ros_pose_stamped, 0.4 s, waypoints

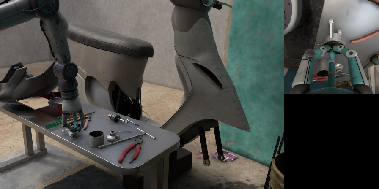R 429 -26 487, 11 -1 -99, 98 -15 11, 10, tips 0 -12 123, 9 5 123, -10 6 122. Camera -156 -843 932, 73 61 -30, 65 -76 1
pose: {position: {x: 0.4294, y: -0.0265, z: 0.4868}, orientation: {x: 0.756, y: 0.652, z: 0.039, w: 0.040}}
gripper: {position: 0.0098}
thumb: {thumb_x: 0.0000, thumb_y: -0.0123, thumb_z: 0.1226}
index: {index_x: 0.0095, index_y: 0.0055, index_z: 0.1230}
middle: {middle_x: -0.0101, middle_y: 0.0058, middle_z: 0.1224}

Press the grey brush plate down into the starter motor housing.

pose: {position: {x: 0.4282, y: -0.0255, z: 0.4977}, orientation: {x: 0.756, y: 0.652, z: 0.038, w: 0.040}}
gripper: {position: 0.0091}
thumb: {thumb_x: 0.0000, thumb_y: -0.0113, thumb_z: 0.1231}
index: {index_x: 0.0094, index_y: 0.0048, index_z: 0.1232}
middle: {middle_x: -0.0099, middle_y: 0.0057, middle_z: 0.1225}
